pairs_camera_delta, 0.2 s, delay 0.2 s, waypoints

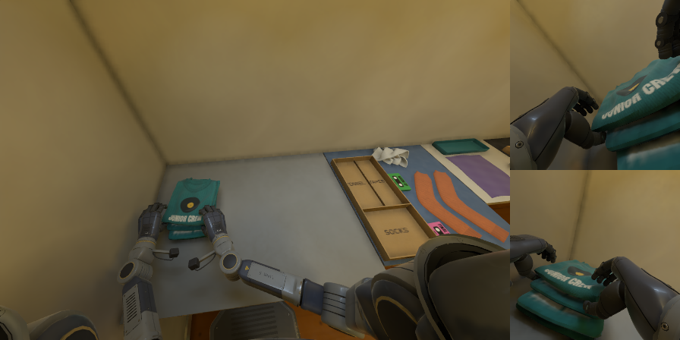R -208 201 679, -56 12 82, -10 -99 8, 46, tips 15 16 125, 21 77 126, 4 77 125, -12 77 121, -27 80 109. L -378 187 710, -12 -5 99, 9 99 6, 46, tips 15 -16 125, 21 -77 125, 4 -78 126, -13 -78 122, -27 -80 109. Base. Camera 741, 0 -65 -76

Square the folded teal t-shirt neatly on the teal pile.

R: position x=+17 y=+1 z=-6 grip=-1 thumb thumb_x=+0 thumb_y=+0 thumb_z=+0 index index_x=+0 index_y=+0 index_z=+0 ring ring_x=+0 ring_y=+1 ring_z=+0 little little_x=+0 little_y=+0 little_z=+0 | L: position x=+0 y=+0 z=+0 rotation rx=-0.3 ry=-0.1 rz=+0.0 grip=+1 thumb thumb_x=+0 thumb_y=+0 thumb_z=+0 index index_x=+0 index_y=+0 index_z=+0 middle middle_x=+0 middle_y=+1 middle_z=-1 ring ring_x=+0 ring_y=+0 ring_z=+0 little little_x=+0 little_y=+0 little_z=+0 | base forward=+0 left=+0 turn_left=+0.0
